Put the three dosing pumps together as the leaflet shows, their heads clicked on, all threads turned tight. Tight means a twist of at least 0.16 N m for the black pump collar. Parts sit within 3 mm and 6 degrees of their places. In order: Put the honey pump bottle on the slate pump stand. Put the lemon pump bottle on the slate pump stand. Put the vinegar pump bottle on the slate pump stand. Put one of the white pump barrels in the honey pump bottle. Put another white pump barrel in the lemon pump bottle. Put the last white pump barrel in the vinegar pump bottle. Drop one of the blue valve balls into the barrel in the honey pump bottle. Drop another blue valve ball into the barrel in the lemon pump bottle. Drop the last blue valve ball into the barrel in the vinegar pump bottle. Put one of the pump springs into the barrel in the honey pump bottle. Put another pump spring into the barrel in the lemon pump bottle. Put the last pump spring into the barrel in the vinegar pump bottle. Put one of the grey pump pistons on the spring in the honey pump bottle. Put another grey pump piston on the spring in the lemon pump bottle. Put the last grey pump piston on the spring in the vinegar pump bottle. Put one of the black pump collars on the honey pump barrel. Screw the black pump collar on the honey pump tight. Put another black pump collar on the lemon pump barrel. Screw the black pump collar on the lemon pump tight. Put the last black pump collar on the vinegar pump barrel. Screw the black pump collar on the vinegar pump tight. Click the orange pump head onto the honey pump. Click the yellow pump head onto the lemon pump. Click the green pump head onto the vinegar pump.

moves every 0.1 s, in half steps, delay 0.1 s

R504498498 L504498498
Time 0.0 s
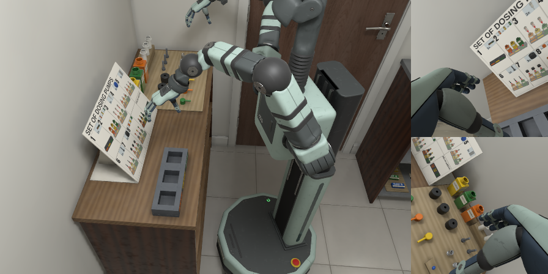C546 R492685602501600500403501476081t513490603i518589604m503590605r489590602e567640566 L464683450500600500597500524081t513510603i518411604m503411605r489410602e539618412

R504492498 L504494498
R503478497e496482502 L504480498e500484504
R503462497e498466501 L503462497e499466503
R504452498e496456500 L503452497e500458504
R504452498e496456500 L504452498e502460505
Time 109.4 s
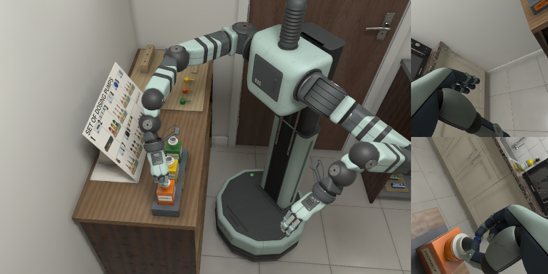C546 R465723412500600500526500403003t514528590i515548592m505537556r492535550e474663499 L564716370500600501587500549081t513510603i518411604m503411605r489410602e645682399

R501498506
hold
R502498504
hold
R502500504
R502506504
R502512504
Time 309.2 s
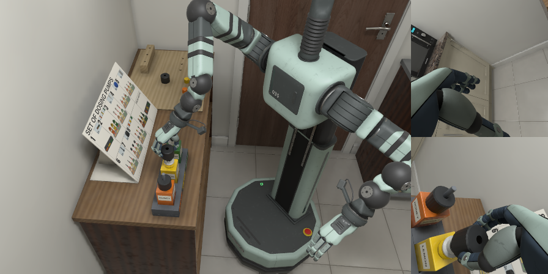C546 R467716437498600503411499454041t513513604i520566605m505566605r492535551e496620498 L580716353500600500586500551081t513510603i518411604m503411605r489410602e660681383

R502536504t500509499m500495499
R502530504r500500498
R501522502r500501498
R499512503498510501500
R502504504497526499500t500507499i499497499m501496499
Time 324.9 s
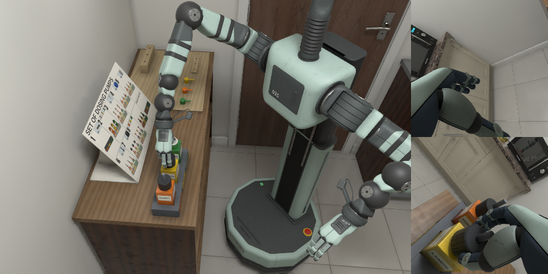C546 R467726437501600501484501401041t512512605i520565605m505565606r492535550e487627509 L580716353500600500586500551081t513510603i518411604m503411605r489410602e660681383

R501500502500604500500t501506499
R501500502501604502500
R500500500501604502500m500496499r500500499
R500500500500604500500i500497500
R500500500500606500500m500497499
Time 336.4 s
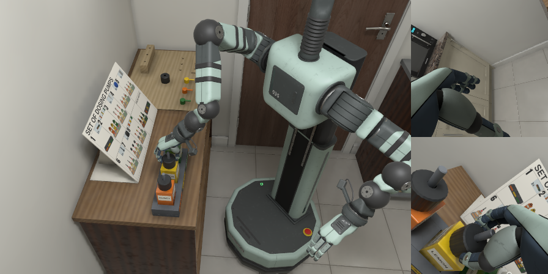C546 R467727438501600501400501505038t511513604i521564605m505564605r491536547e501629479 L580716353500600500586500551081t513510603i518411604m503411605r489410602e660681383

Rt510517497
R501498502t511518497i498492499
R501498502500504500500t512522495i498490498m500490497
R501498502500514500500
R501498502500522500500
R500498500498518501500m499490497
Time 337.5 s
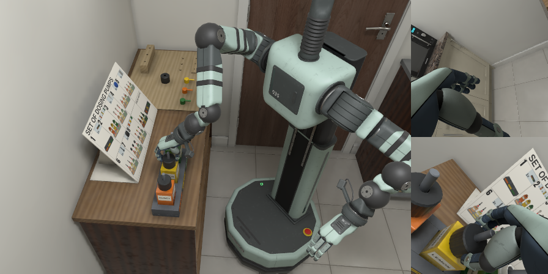C546 R467727438501600501401500517038t509513604i520565605m504564605r491536547e502630477 L580716353500600500586500551081t513510603i518411604m503411605r489410602e660681383

Ri499501500
Rt501499500m501501500
R502500504i500501500m500501500
Rt501497500i500503500m500504500
R502500504t502493500i500507500m500508500r500499502
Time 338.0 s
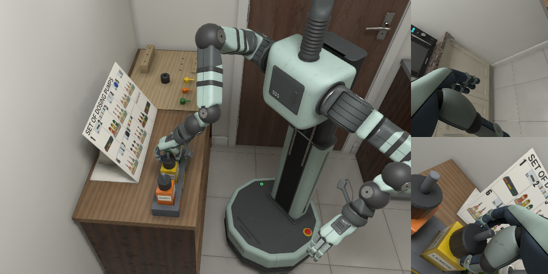C546 R466727438501600501402500518043t508511604i520567605m505566605r491536547e503630477 L580716353500600500586500551081t513510603i518411604m503411605r489410602e660681383

Rt504492500i500508500m500508500r500498505
Rt504496500i500504500m500505500r500498506
Rm500501500r500499505
Rt501501500i500499500r500499504
R502496504
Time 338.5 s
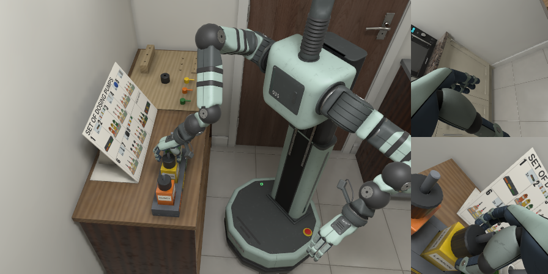C546 R467727438501600501402500518057t512505604i520574605m505573606r491534553e503630476 L580716353500600500586500551081t513510603i518411604m503411605r489410602e660681383

R502484504
R499470503
R499452503
R502438504
R500432509
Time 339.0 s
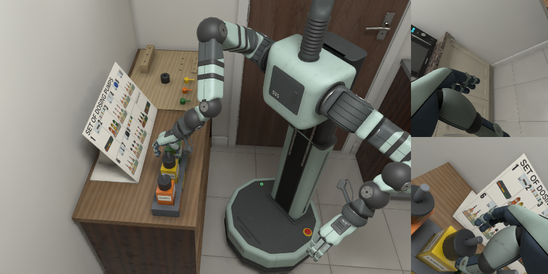C546 R466719438500600501402500518056t512505604i520573605m505573606r491533555e504626479 L580716353500600500586500551081t513510603i518411604m503411605r489410602e660681383

R491434519
R475448546
R459466575m500501500
R455488595500502500500
R459504604500504500500i500501500
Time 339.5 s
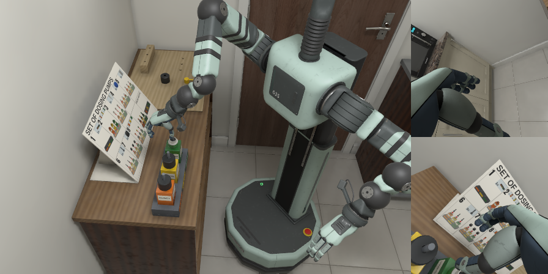C546 R460705449500600501402500518056t512505604i520573605m505573606r491533555e504616491 L580716353500600500586500551081t513510603i518411604m503411605r489410602e660681383

R464514606500506500500e465500575
R470520603500506500500
R474526604500504500500
R477528606500504500500t500499500
R483530608500506500500
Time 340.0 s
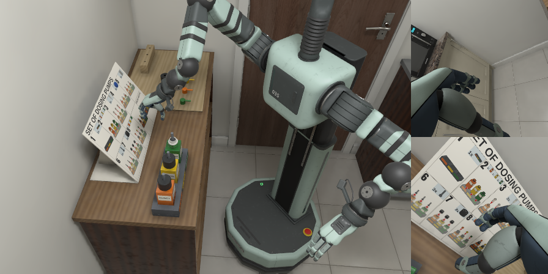C546 R450711478501600501403501523056t512505604i520574605m505574606r491533555e496615512 L580716353500600500586500551081t513510603i518411604m503411605r489410602e660681383

R486530607500506500500
R491532607500506500500
R494532608500506500500m500501500e493526588
R496532609e500530594
R498530608501504502500e509532594
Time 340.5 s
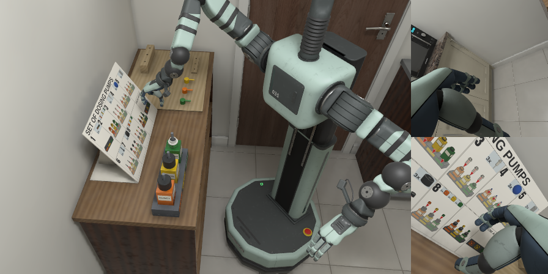C546 R447719507501600501404501528057t512505604i520574605m506574606r491533555e492620535 L580716353500600500586500551081t513510603i518411604m503411605r489410602e660681383

R500530607501504502500
R505530609t500499500i500501500
R506530607500502500500e539524583
R508530606e539500548
R509526608e535478519
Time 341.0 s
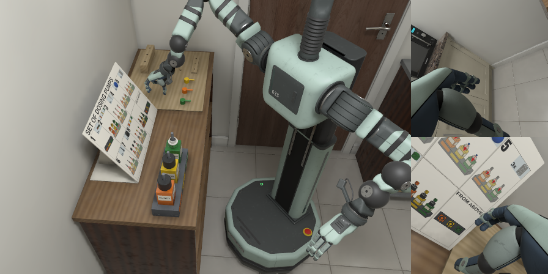C546 R447728536501600500405501530058t512504604i520575605m506575605r491533555e499629562 L580716353500600500586500551081t513510603i518411604m503411605r489410602e660681383

R509522608502498499500e525472502
R510522610500496500500e514480496
R510522610500496500500e503490492
R509520612501494502500e489502490
R508518610501492502500e478514490
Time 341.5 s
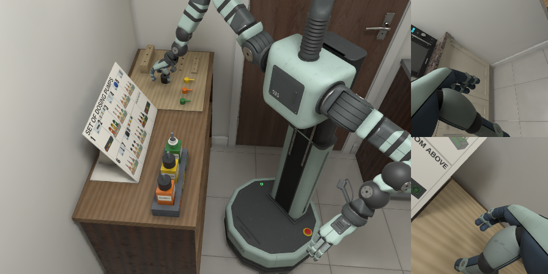C546 R449735565501600501404501527059t512504604i520575605m506575605r491533555e505624563 L580716353500600500586500551081t513510603i518411604m503411605r489410602e660681383

R505518609500488500500e470530496
R503522604498486501500e468546506
R499526590498486501500e469558514
R497532571498488501500e483560525
R499534542
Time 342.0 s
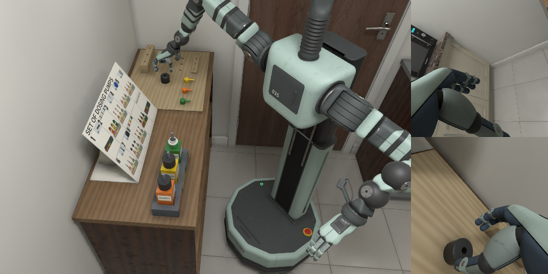C546 R449741593502600500401501516059t512504604i520575605m506575605r491533555e497633564 L580716353500600500586500551081t513510603i518411604m503411605r489410602e660681383

R502528514501498502500
R503514501
hold
hold
hold
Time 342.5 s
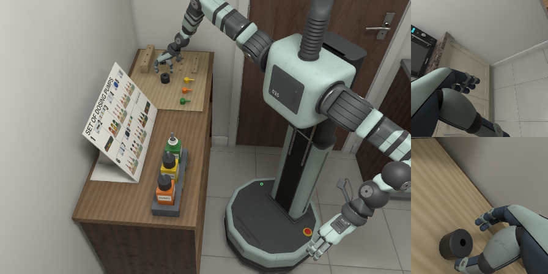C546 R449747597501600500401501514059t512504604i520575605m506575605r491533555e496641568 L580716353500600500586500551081t513510603i518411604m503411605r489410602e660681383

hold
hold
R502498499
R503498497
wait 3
R503506501
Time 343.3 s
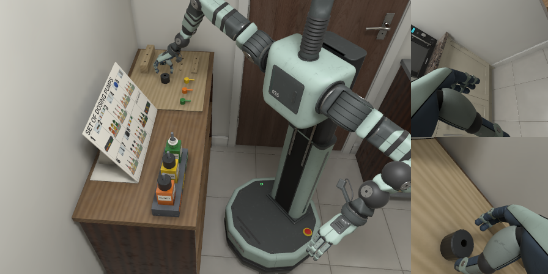C546 R449746596501600500401501514059t512504604i520575605m506575605r491533555e496640567 L580716353500600500586500551081t513510603i518411604m503411605r489410602e660681383

R503516501
R502528499
R502534499
R501528502
R501518502
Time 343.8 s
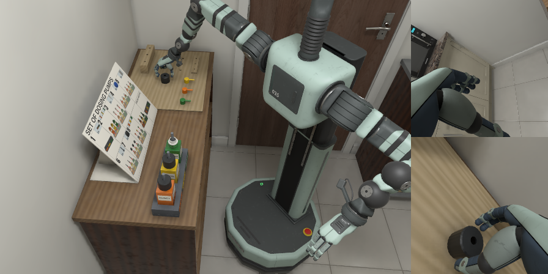C546 R449753596501600500401501514059t512504604i520575605m506575605r491533555e496645570 L580716353500600500586500551081t513510603i518411604m503411605r489410602e660681383

R503510501
R502502499
hold
Rt501502500i500498500m500498500
Rt501505500i500495500m500495500
Rt500505500i500495500
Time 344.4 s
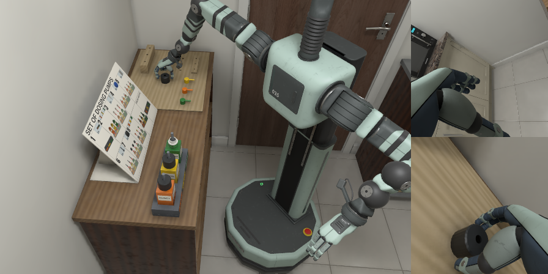C546 R449755596501600500401501514057t512505604i520574605m505574606r491533555e496647571 L580716353500600500586500551081t513510603i518411604m503411605r489410602e660681383

Rt500505500i500495500m500495500
Rt500505500i500495500m500495500
Rt500505500i500495500m500495500
Rt500504500i500498500m500498499
Rt501514498i500493499m500493498r500501498
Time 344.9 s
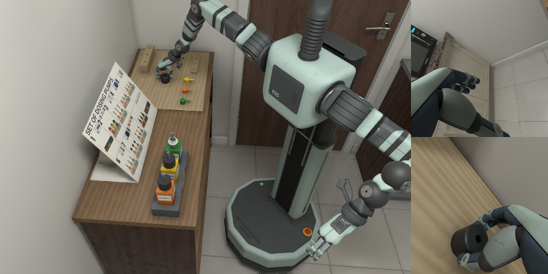C546 R449755596501600500401501514043t513511604i520566605m505566606r491533555e496647571 L580716353500600500586500551081t513510603i518411604m503411605r489410602e660681383

Rt502525494i499488498m499488496r500500497
Rt502527494i499487498m499487497
R503496501t501523495r500500498
R503490501t501517497i499491499m500491498r500500498
R502484499t500512498i499493499m501493499r500500498
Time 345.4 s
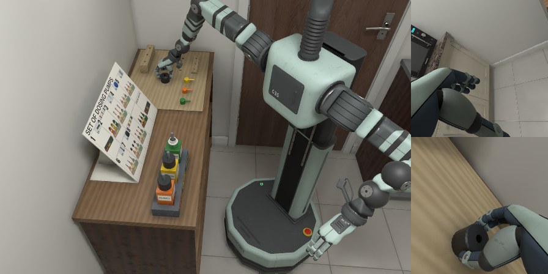C546 R449755596501600500401501514039t513514604i520565605m505565605r491534552e496647571 L580716353500600500586500551081t513510603i518411604m503411605r489410602e660681383

R502482499t500509499i499495500m501495500r500500498
R502482499t500506499i500496499m500496499r500501498
Rt500505500i500497500m500497500
Rt500504500i500498500r500501499
Rt500504500m500498500r500500501
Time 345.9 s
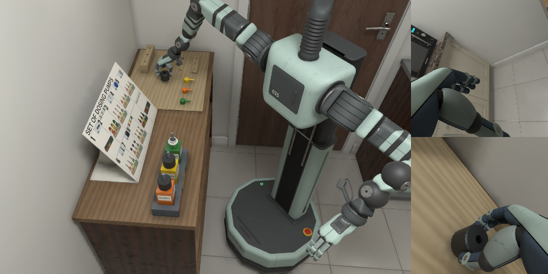C546 R449751596501600500401501514041t512512605i520565605m505566606r491535549e496644569 L580716353500600500586500551081t513510603i518411604m503411605r489410602e660681383

Rt501503500i499499500r500500502
R502496499m500499500r500500503
R503486497500498500500
R503472492500494500500t500505499m500498499
R506458469500484500500t500506499i500497500m500497499
R507446442500476500500t500506499r500500499
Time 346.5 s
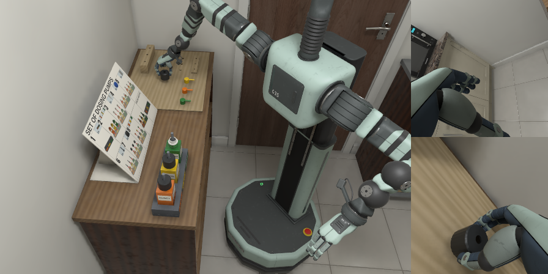C546 R449748595501600501401501512041t513512605i519566606m505566606r491535552e496642568 L580716353500600500586500551081t513510603i518411604m503411605r489410602e660681383

R509442422500470500500t500507499r500500498
R511444412500468500500e505444458
R511446407500466500500t500505499
R511448407498466501500t500504500
R511450407498466501500i500498500
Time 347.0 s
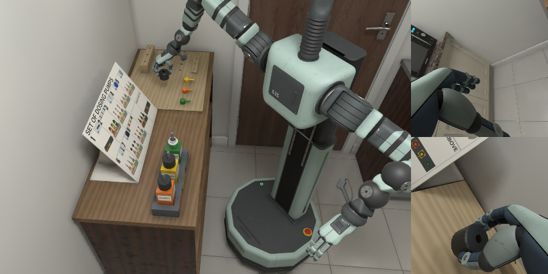C546 R451734574500600501401500484041t513513604i520566606m505566605r491535550e496627556 L580716353501600500586500551081t513510603i518411604m503411605r489410602e660681383

R511452407500464500500t500504500m500498500r500500501
R510454406499464498500
R511456403499464498500
R511456403500464500500
R512458405498464501500r500500501
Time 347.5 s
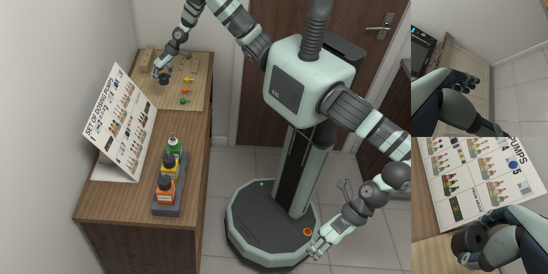C546 R454721548500600501412501452041t513512605i520566606m505566606r491535551e499615541 L580716353500600500586500551081t513510603i518411604m503411605r489410602e660681383

R514460404498464501500t500503499
R514460404500466500500
R513462402500466500500t500503500r500499501
R515464401500464500500t500504500
R515466401500464500500t500505500i499498499
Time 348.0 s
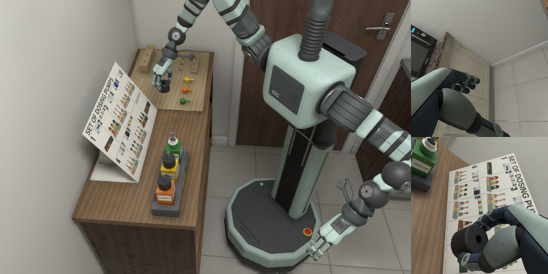C546 R457710520499600501433500426041t513512604i520565606m505566606r491535552e505607526 L580716353500600500586500551081t513510603i518411604m503411605r489410602e660681383

R515468401500464500500t500506500m500497499r500500499
R517470400500464500500
R519474400498466501500t500504500i500499500
R519478400497466499500t500505499
R521482399499464498500
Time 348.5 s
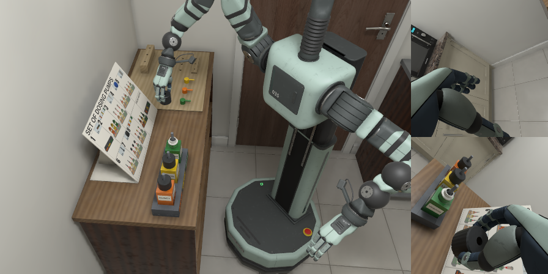C546 R462702492499600501462501407040t513513605i519565605m505566605r491534552e512603512 L580716353500600500586500551081t513510603i518411604m503411605r489410602e660681383

R521490399500466500500i500498500
R522498402500468500500
R522514416500470500500
R517528435498474501500
R509530465498484501500t500504500i500499500
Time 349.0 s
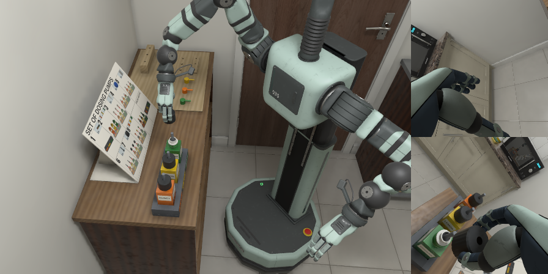C546 R468701465499600502493502400040t513513604i520565605m505566605r491534552e512606500 L580716353500600500586500551081t513510603i518411604m503411605r489410602e660681383

R501526493m500498500
R502516504
hold
Rm500497499
Rt500503500
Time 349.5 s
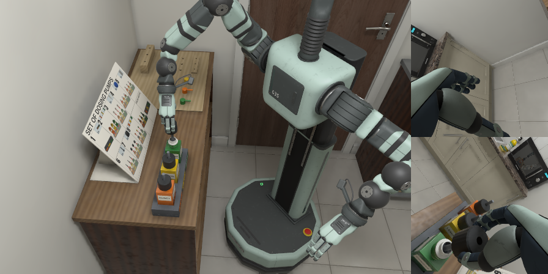C546 R469707460499600501500501400041t513513604i520565605m505566606r491534552e509609496 L580716353500600500586500551081t513510603i518411604m503411605r489410602e660681383

Rr500500501
hold
R498500505t500505500
Rt500506500i500498500m500497500r500500499
Rt500506499r500501498
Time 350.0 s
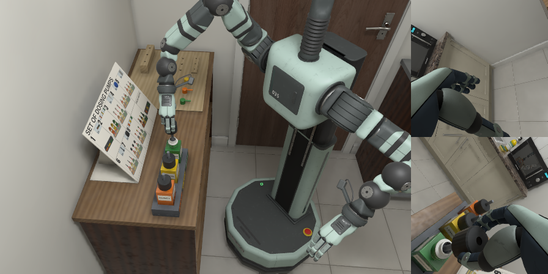C546 R469707460499600501500501400041t513512605i520565605m505566605r491534552e509609496 L580716353500600500586500551081t513510603i518411604m503411605r489410602e660681383

R500498504t500505499
Rt500504499m500497499
Rt499503500i500499500r500500501
R503506503t499502500m500498499
R504516505499500503500r500499502
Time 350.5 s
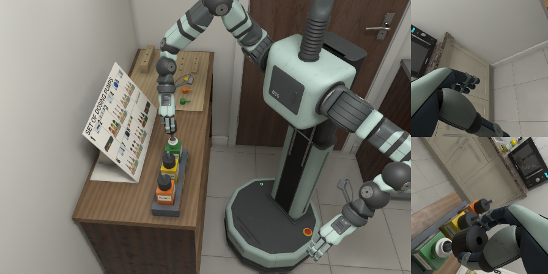C546 R469707461499600501500501400040t513512604i520565606m505566605r491535551e509609497 L580716353500600500586500551081t513510603i518411604m503411605r489410602e660681383

R503526503t500503500
R503536503499500503500t501505500m500497500
R501540502t501506500
R499540503i499498499r500500499
R500540504t500505499
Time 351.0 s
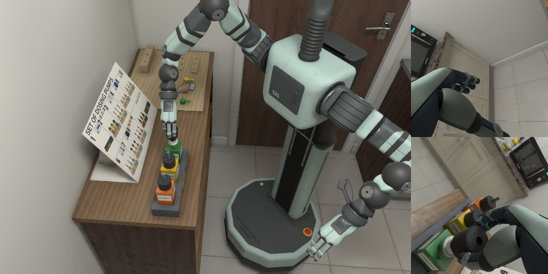C546 R469715461497600501500501400040t513513605i520565606m505566606r491534553e505613494 L580716353500600500586500551081t513510603i518411604m503411605r489410602e660681383

R502538504t500503499i500499499m500497499
R502530504i500499500m500498499
R501522502m500497499r500500501
R501514502499510498500t500507499i500498500m500496499r500501500
R501506502499532498500t500509499i500497500m500495499r500501499
